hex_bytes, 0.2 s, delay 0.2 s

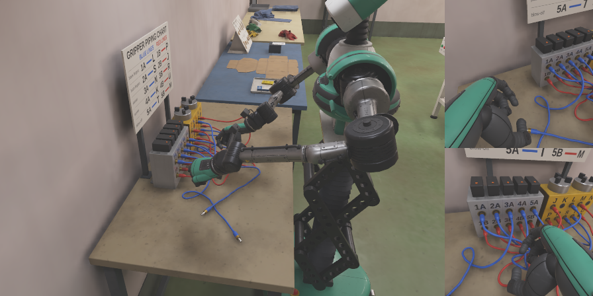R 6 681 1072, -34 87 -36, -73 0 69, 13, tips 17 28 106, 18 67 108, 6 43 74, -10 41 66, -21 39 60. L -50 638 857, 10 87 49, 98 1 -20, 13, tips 18 -28 106, 17 -67 108, 6 -43 74, -10 -40 66, -22 -39 60. Base. Camera 818, 0 53 85, 100 0 0

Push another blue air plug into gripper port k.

800800800800800800DEA800800800800800800800800800800800800800800800800800800800800800DD7800800800800800800800800800800800800800800800802A13807
